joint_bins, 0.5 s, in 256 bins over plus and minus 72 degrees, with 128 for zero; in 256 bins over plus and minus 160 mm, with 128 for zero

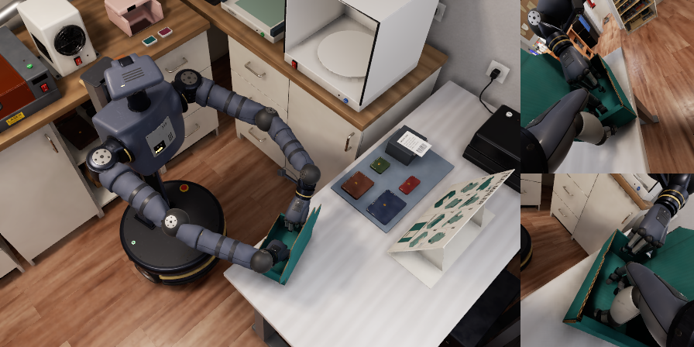R joints 80 6 -66 21 102 -84 -84, 677 -85 817, 0 0 -100, -7 100 0, 35, tips 16 12 124, 16 82 126, 6 43 74, -10 40 66, -22 39 59. L joints 77 17 -68 51 98 -72 -55, 660 60 840, 1 0 -100, -14 99 0, 7, tips 17 -33 124, 17 -56 122, 6 -53 70, -10 -43 56, -22 -42 51. Torso joints 578. Base. Camera 1077 -696 2418, -34 46 -82, 82 57 -1

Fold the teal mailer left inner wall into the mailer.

128 128 128 128 128 128 128 54 128 128 128 128 128 128 128 128 128 128 128 128 128 128 128 128 132 131 132 130 127 128 34 127 135 128 127 126 129 128 131 128 128 130 130 128 128 128 128 128 128 128
